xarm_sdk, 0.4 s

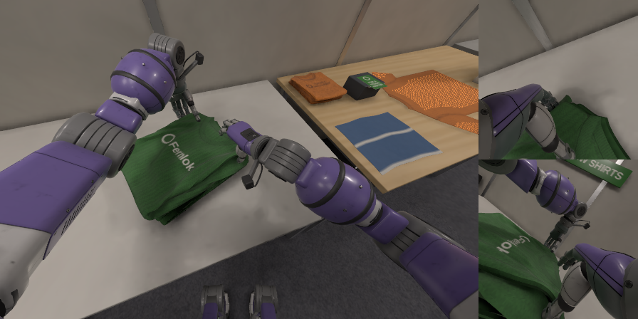R 494 25 896, 39 28 -88, 72 51 48, 86, tips 15 -4 124, 21 97 125, 4 97 125, -12 97 121. L 648 177 882, -34 -31 -89, -66 -59 45, 85, tips 15 3 124, 21 -97 125, 4 -97 126, -12 -97 122. Base. Head 0 54. Camera 169 0 1273, 59 0 -81, 0 -100 0
right.set_servo_cartesian([494.0, 25.1, 896.1, 151.3, 0.1, 125.2])
right.set_gripper_position(758)
right.move_thumb(15.0, -3.7, 124.3)
right.move_index(21.2, 97.0, 125.5)
right.move_middle(4.1, 97.0, 125.0)
right.move_ring(-12.4, 97.3, 121.5)
left.set_servo_cartesian([648.1, 176.8, 882.5, 153.0, -0.2, -48.1])
left.set_gripper_position(754)
left.move_thumb(15.1, 3.3, 124.3)
left.move_index(21.0, -97.0, 125.4)
left.move_middle(3.8, -96.8, 125.7)
left.move_ring(-12.4, -97.3, 121.6)
base.move(0.0, 0.0, 0.0)
head.move(0.1, 54.0)

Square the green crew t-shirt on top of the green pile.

right.set_servo_cartesian([495.1, 25.1, 897.1, 151.1, 0.1, 125.2])
right.set_gripper_position(762)
right.move_thumb(15.0, -4.0, 123.7)
right.move_index(21.2, 96.2, 125.4)
right.move_middle(4.1, 96.5, 125.0)
right.move_ring(-12.4, 96.6, 121.5)
left.set_servo_cartesian([640.6, 166.8, 882.2, 153.2, -0.3, -48.8])
left.set_gripper_position(751)
left.move_thumb(15.0, 3.3, 124.3)
left.move_index(21.3, -96.4, 125.4)
left.move_middle(3.8, -96.0, 125.7)
left.move_ring(-12.4, -96.9, 121.5)
base.move(-0.1, 0.1, 0.0)
